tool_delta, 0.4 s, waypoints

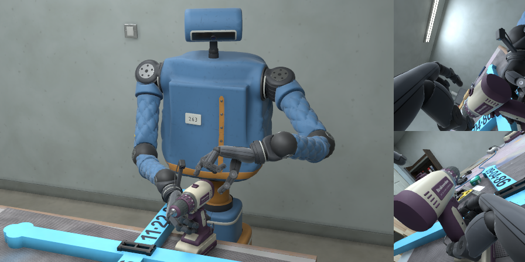R -10 774 1364, 80 31 -51, -54 0 -84, 45, tips 17 14 123, 26 77 125, 6 75 124, -14 43 56. L 21 631 1340, -61 72 -33, 79 54 -28, 43, tips 17 -6 123, 27 -86 125, 6 -43 75, -13 -40 66. Camera 858, -1 34 94, 100 2 0

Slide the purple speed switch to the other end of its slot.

R500500498500500500502t500499500i500501500m500501500r500500500 L497496484500500500523t500518499i501484500m500500500r500500500
